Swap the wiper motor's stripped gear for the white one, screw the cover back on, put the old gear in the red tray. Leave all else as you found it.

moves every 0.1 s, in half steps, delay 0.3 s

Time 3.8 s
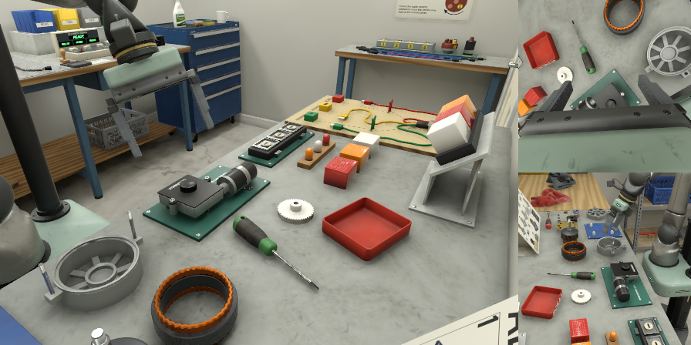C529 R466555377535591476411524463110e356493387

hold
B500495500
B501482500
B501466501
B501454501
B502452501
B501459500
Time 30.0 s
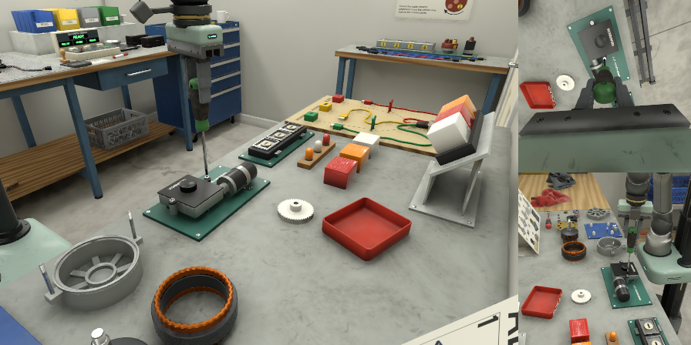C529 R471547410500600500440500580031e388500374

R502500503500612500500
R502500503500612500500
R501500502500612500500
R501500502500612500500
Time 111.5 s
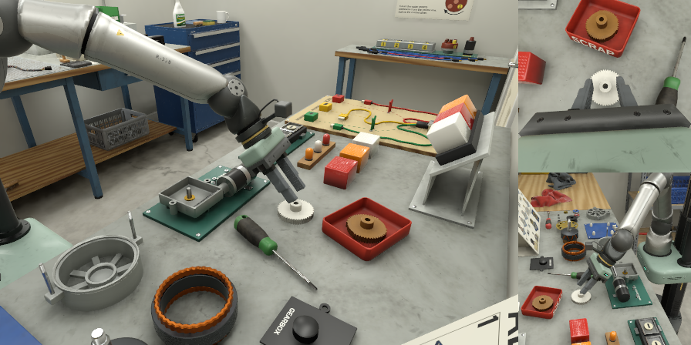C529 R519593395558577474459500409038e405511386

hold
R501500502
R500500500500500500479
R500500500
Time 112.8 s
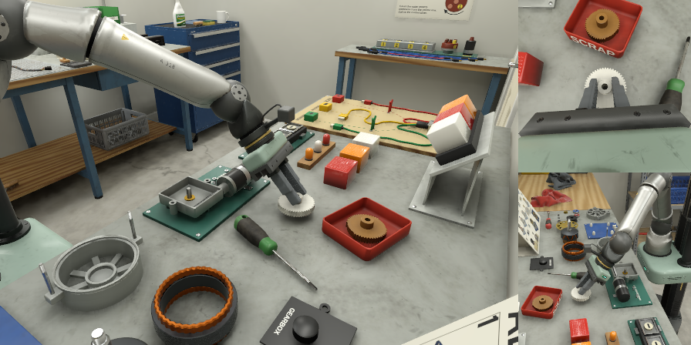C529 R519591395558577474459500409023e406512386

R416480510e429462496
R404494509
R396500509
R395502508
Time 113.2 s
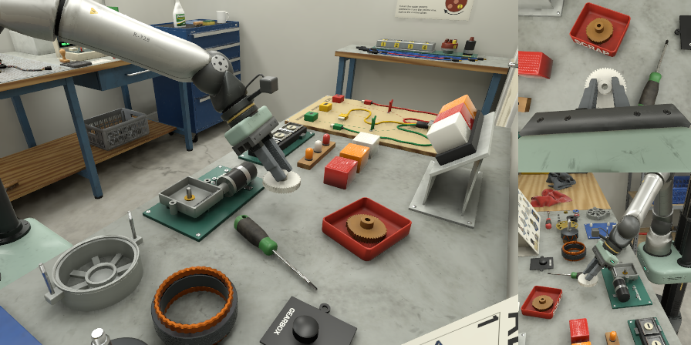C529 R509580396558577474459500409023e397505382

R396502509
R399502510
R405506508
R418514509
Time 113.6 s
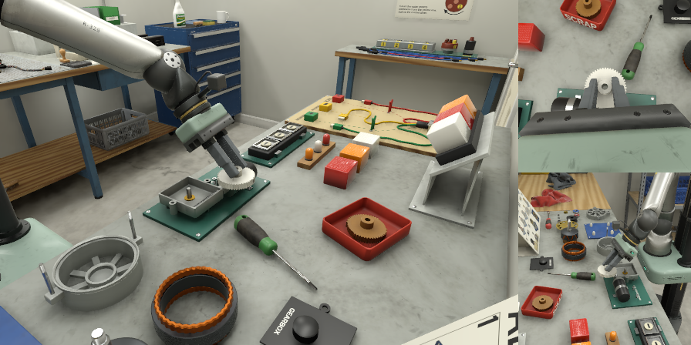C529 R487580398558577474459500409023e380498379

R445520505
R470522502
R488514501
R497504502
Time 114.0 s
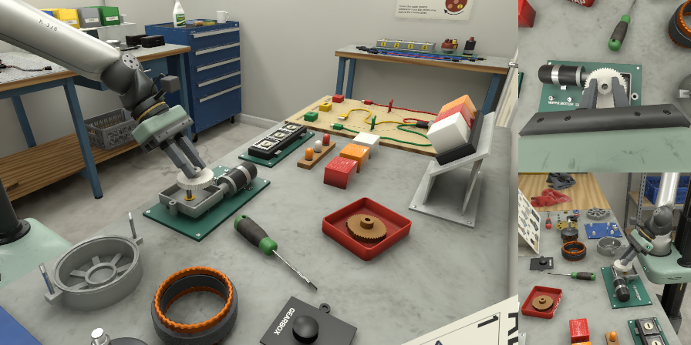C529 R467582400558577474459500409023e366494373

hold
R500500500
R500502500
R500508500
R499516498
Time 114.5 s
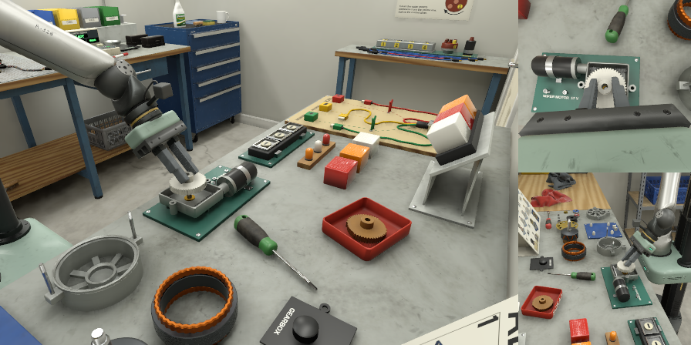C529 R465584400558577474459500409023e365494373

R499522498
R500524500
R500522500
R500520500
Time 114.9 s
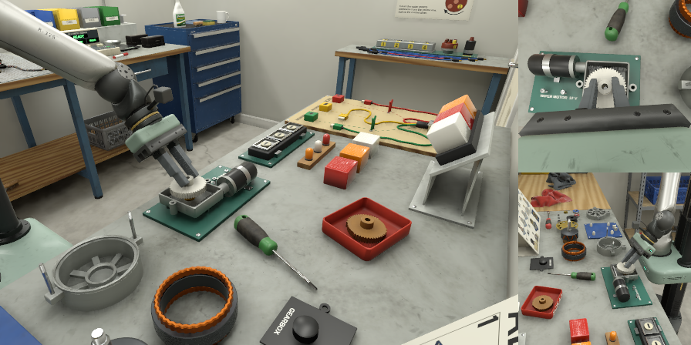C529 R465587400558577474459500409023e366494373

R500512500
hold
hold
R498502501500500500515
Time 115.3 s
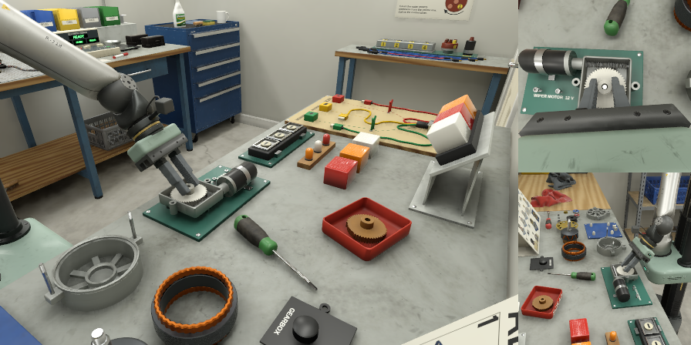C529 R465591400558577474459500409023e368494375

hold
hold
hold
hold
hold
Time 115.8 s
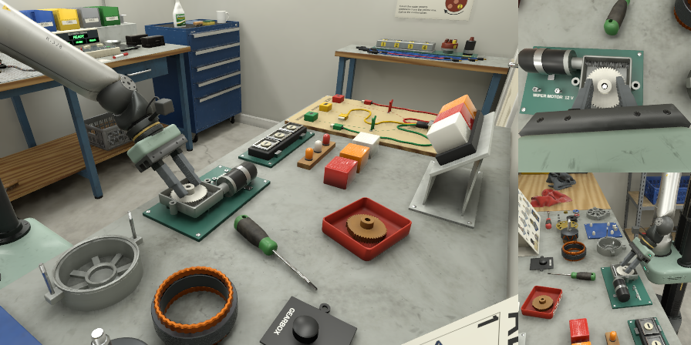C529 R465591400558577474459500409038e368494375

R502480499
R503460498500500500510
R509448484
R521450468
R539468444
R552490424
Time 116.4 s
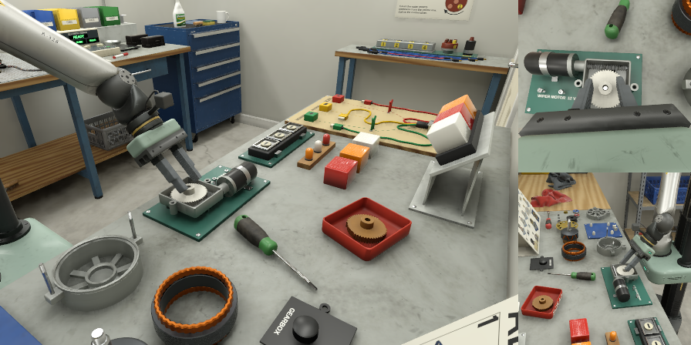C529 R465587400558577474459500409047e366494374

R557502414
R558504413
R558502413500500500500
R557502411
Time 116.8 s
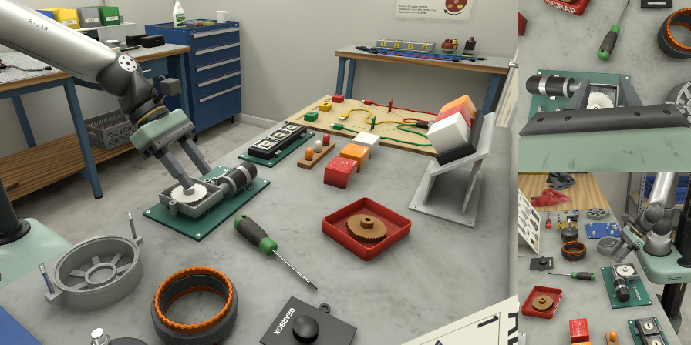C529 R473580388558577474459500409048e365494371

R557504414
R558504413500500500500
R558504413
R558502413e552516490
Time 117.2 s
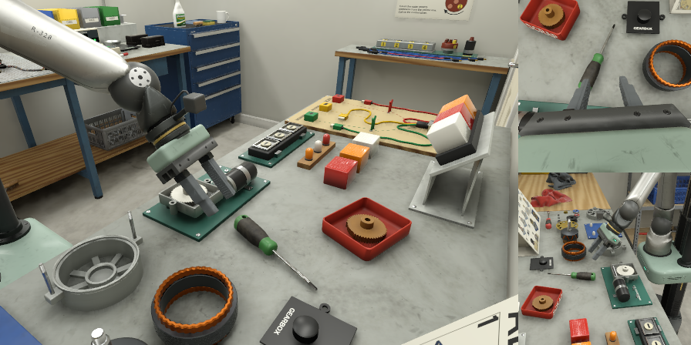C529 R486581368558577474459500409048e372495370

R558502413e553518485
R557502414e553520475
R553504416500500500500e553522468
R549504427
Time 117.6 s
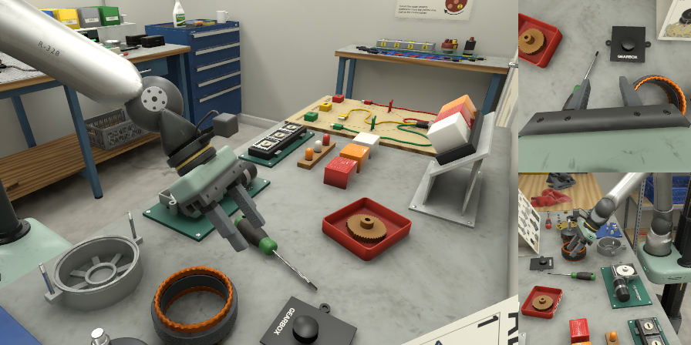C529 R499582349557578474459500409048e383498368

R537502445
R523500467
R511500485
hold
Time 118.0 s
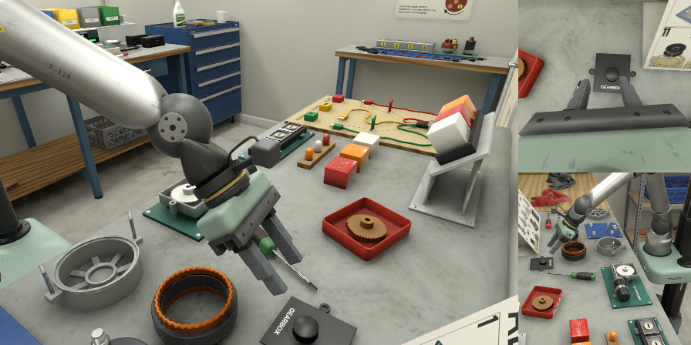C529 R511582331557578474459500409048e395502361

hold
hold
R503518498
R506538498
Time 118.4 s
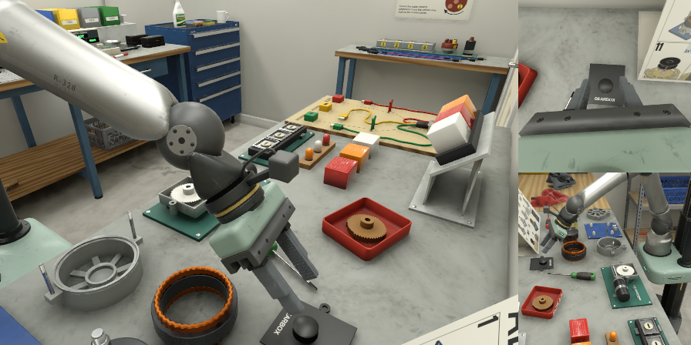C529 R514583326557578474459500409048e398504359

R509556496
R512560496
R511552495
R506534498
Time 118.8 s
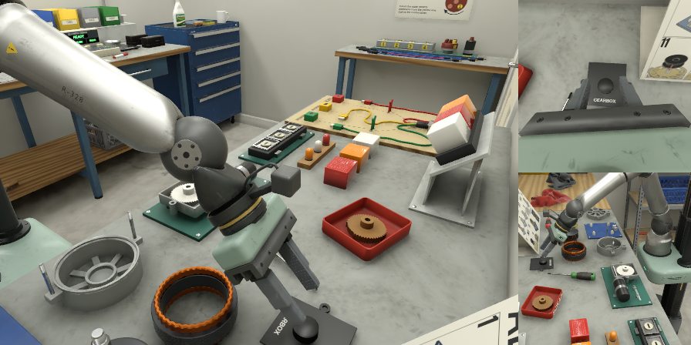C529 R515588326557578474459500409048e400505359

R503514500
R501504502
hold
hold
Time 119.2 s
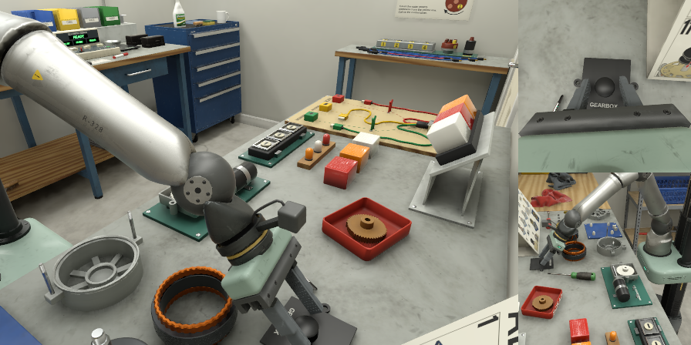C529 R517598325557578474459500409048e405509358

R500500500500500500480
hold
hold
hold
R500496500
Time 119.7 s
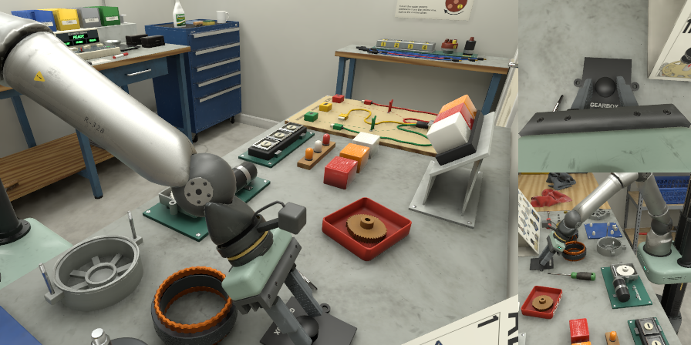C529 R517598325557578474459500409033e406509358

R500480500500500500493
R500458500500500500504
R497434502
R494420509
R480432531e459476519
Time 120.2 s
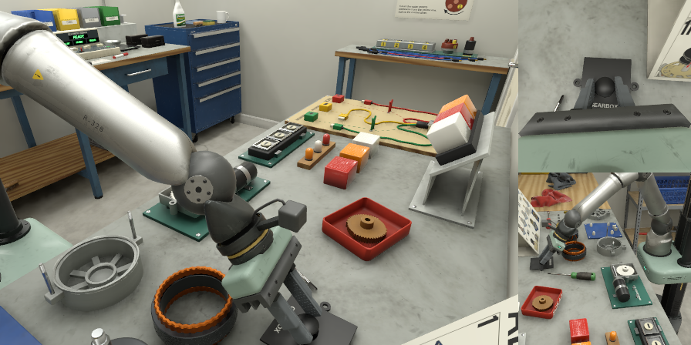C529 R517596325557578474459500409033e405508358

R462458554e453474533
R448480573e448472537
R443494582e444474535
R440500586e444478532
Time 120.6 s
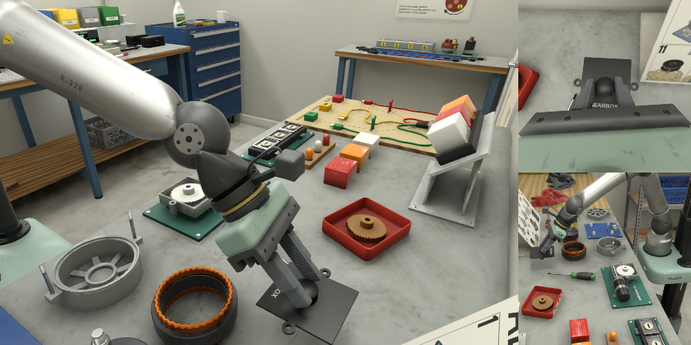C529 R515581328557578474459500409033e398504359

R439502587
R440502589
R440500589
R440500589
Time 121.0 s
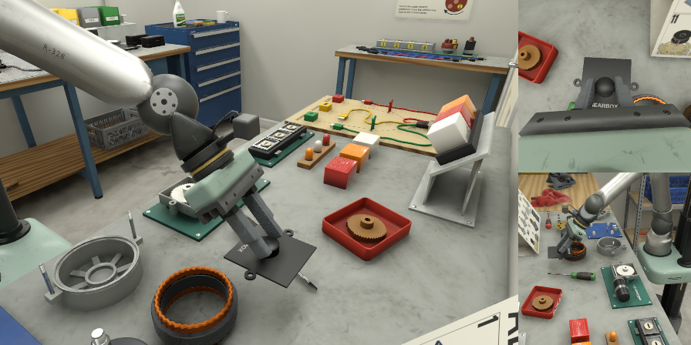C529 R502579346558577474459500409033e385498367

R439500587
R439500587
R440500586
R442500587
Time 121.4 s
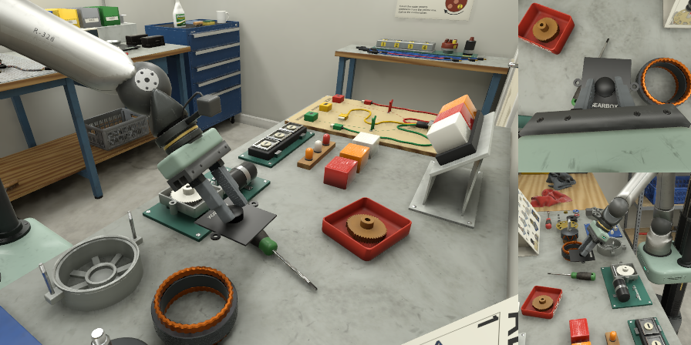C529 R489579365558577474459500409033e374495370

R440502586
R445500578
R456504565
R472514544
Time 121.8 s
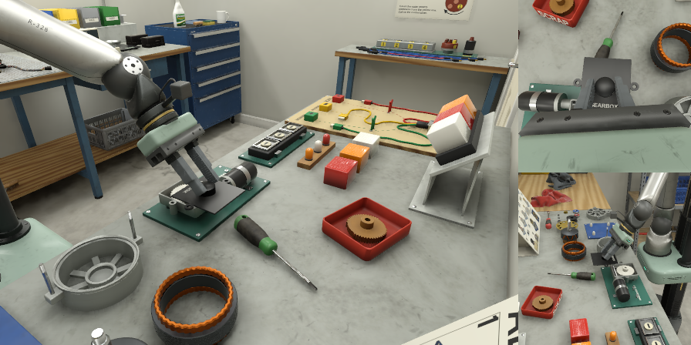C529 R476579384558578474459500409033e366494370

R484528523
R494532509
R500528503
R500516500
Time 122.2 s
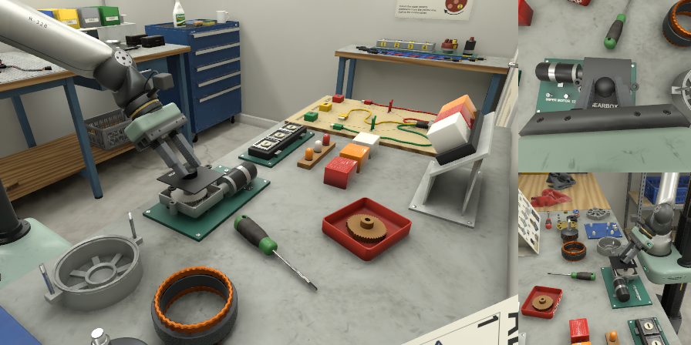C529 R466580399557578474459500409033e364493371

hold
hold
hold
R500502500
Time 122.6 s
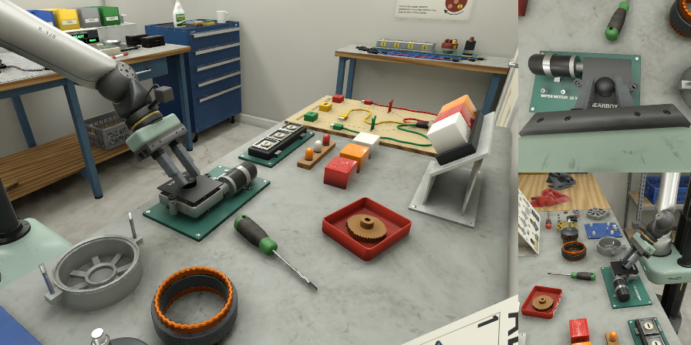C529 R465586400557578474459500409033e366494373

R500506500
R500512500
R500516500
hold
R500504500
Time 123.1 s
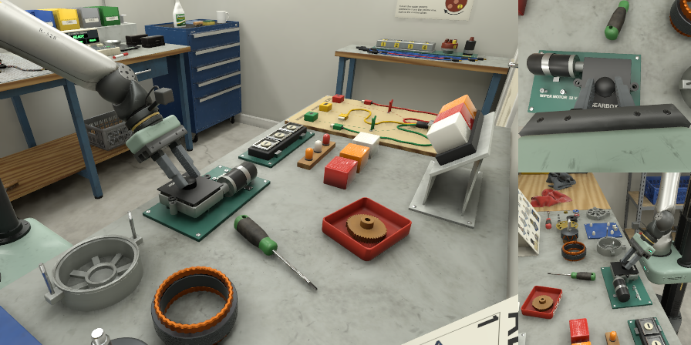C529 R465587400557578474459500409033e366494373

hold
hold
R500500500
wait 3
R500500500500500500515
hold
hold
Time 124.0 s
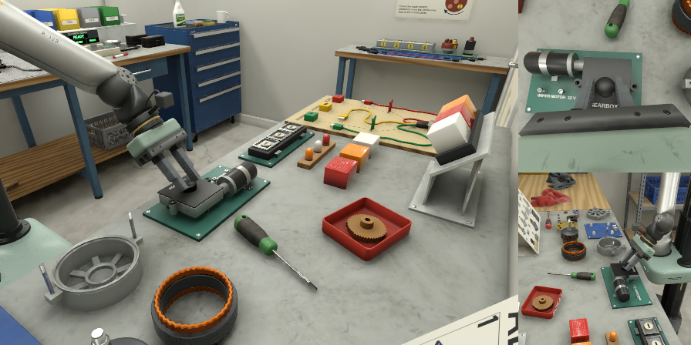C529 R465588400557578474459500409033e367494374

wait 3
R501480502500498500500
R505462507
R509462520501494502500
R518472536501488502476
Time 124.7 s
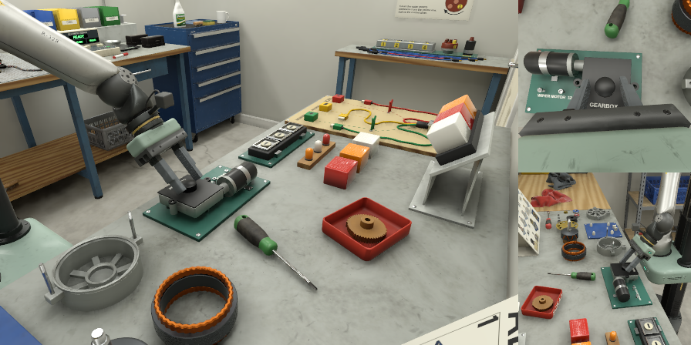C529 R465588400557578474459500409048e367494374

R529484558501482502500
R537498577500478503500
R536516575500478503500
R527532556501482502500
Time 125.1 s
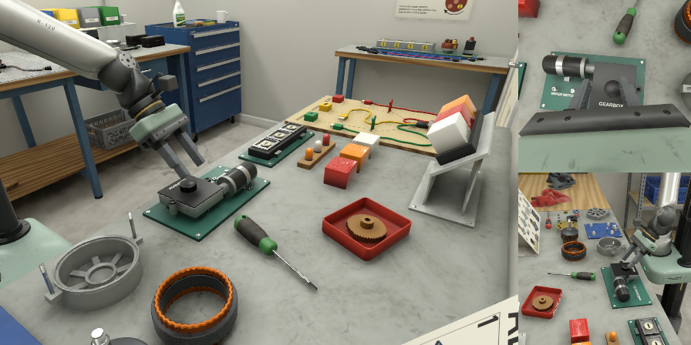C529 R467581404558578477464500407033e366494373

R516554533503488500500
R506568515
R501556504
R498536501
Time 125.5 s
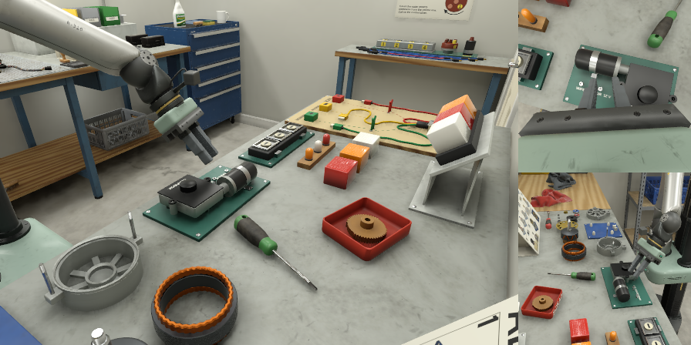C529 R474584419559579486478499402024e374496379

R500518500
hold
hold
hold
